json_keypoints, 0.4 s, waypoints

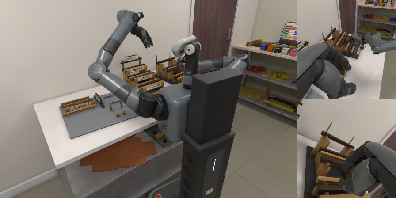R 659 -383 171, 40 -7 -91, 86 -30 40, 18, tips 17 30 123, 25 65 125, 6 65 125, -14 64 121. L 466 -6 447, -40 -34 -85, -76 64 10, 29, tips 17 -24 123, 26 -70 125, 6 -70 124, -15 -70 121. Base. Camera -610 551 728, 78 -39 -48, -46 -89 -3
{"right": {"points": [611.1, -374.0, 280.4, 642.9, -377.0, 163.2, 675.8, -388.4, 178.6], "thumb": [17.1, 30.0, 123.1], "index": [25.1, 64.5, 124.7], "middle": [5.6, 64.5, 124.6], "ring": [-14.1, 64.4, 121.3]}, "left": {"points": [514.1, 34.7, 549.4, 447.2, 9.7, 449.8, 484.7, -21.9, 444.8], "thumb": [16.8, -23.8, 123.3], "index": [25.6, -69.7, 124.8], "middle": [5.6, -69.7, 124.3], "ring": [-14.7, -70.3, 120.9]}, "base": [0.0, 0.0, 0.000]}

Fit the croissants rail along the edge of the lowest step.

{"right": {"points": [612.3, -371.1, 280.4, 644.0, -374.4, 163.2, 676.8, -385.8, 178.6], "thumb": [17.1, 30.7, 123.2], "index": [25.0, 64.6, 124.7], "middle": [5.6, 64.1, 124.5], "ring": [-14.1, 64.5, 121.3]}, "left": {"points": [514.2, 37.9, 549.2, 447.4, 12.6, 449.7, 484.7, -18.9, 444.7], "thumb": [16.8, -23.6, 123.3], "index": [25.2, -69.0, 124.8], "ring": [-14.3, -70.7, 120.9]}, "base": [0.0, 0.0, 0.148]}
